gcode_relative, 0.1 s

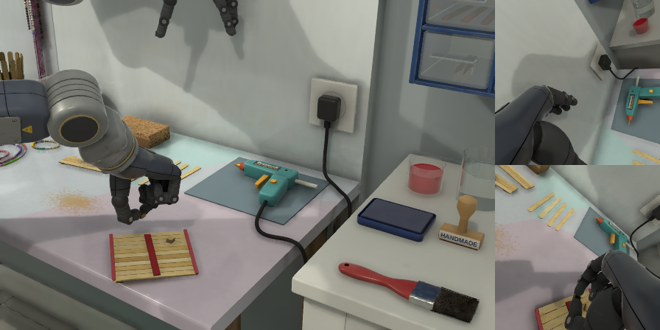R 266 -43 754, 0 1 -100, 71 71 1, 0, tips 18 34 106, 19 55 108, 6 44 66, -10 41 60, -21 40 54. L 383 192 969, 0 0 -100, -100 0 0, 96, tips 15 12 123, 21 -106 124, 4 -106 125, -13 -107 122, -28 -104 102. Camera 239 -812 1199, 20 88 -43, 97 -22 1

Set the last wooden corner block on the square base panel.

T1 G91 G1 X-4.2 Y-4.7 Z-5.9
T2 G91 G1 X-0.3 Y-0.2 Z0.1
